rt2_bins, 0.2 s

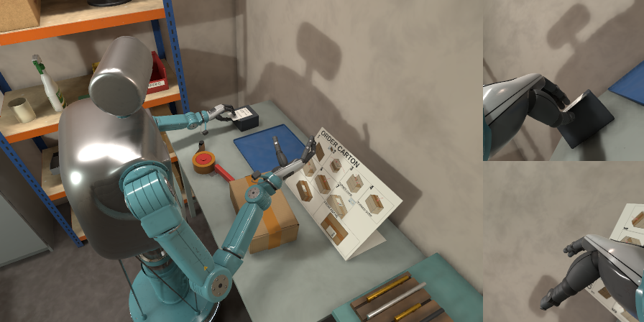R 527 -133 1164, 45 76 46, 83 -55 8, 96, tips 15 -13 123, 22 105 124, 4 107 126. L 557 472 859, 79 4 -62, -61 -3 -79, 17, tips 15 -31 125, 21 -63 126, 5 -63 126. Base. Camera 69 -745 1795, 29 66 -70, 91 -42 -2

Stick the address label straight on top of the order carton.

0 128 128 128 128 128 128 0 128 128 128 128 128 128 128 128 128 128 128 128 128 128 128 235 128 126 128 128 132 128 128 131 128 128 128 128
